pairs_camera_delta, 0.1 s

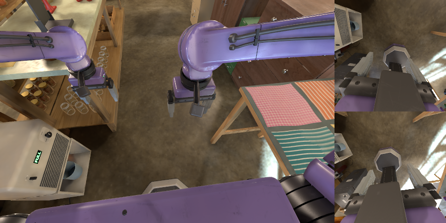R 64 -5 428, 0 54 84, 99 -10 7, 94. L -246 -50 517, 0 54 84, 99 -10 6, 94. Base. Camera 582, 0 -54 -84

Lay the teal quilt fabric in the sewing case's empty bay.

R: position x=+0 y=-1 z=+1 rotation rx=+0.0 ry=+0.0 rz=+0.1 | L: position x=+0 y=-1 z=+1 | base forward=+3 left=+0 turn_left=-1.6
